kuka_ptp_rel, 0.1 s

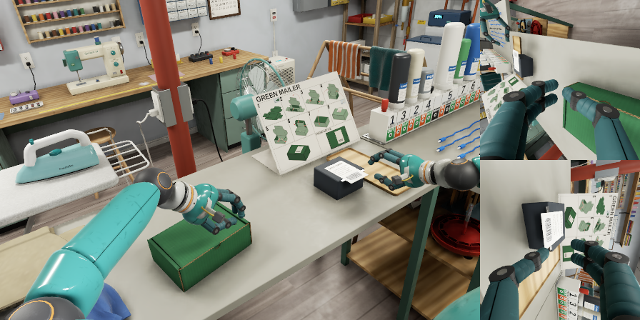R joints 78 91 -68 119 6 -35 92, 638 -295 128, 91 19 -36, 35 8 93, 30, tips 0 -24 145, 12 23 147, -12 23 147. L joints 100 82 -70 96 128 -54 -46, 578 171 174, 21 -68 -70, -20 67 -71, 5, tips 0 12 145, 12 -11 147, -12 -11 147. Torso joints 397. Base. Camera -20 340 674, 83 -27 -49, -36 -93 -9

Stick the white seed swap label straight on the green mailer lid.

R: PTP_REL {A1 -3.63, A2 -2.37, A3 1.69, A4 -0.74, A5 -7.39, A6 -1.70, A7 3.99}
R: GRIP(30.7)
L: GRIP(5.3)
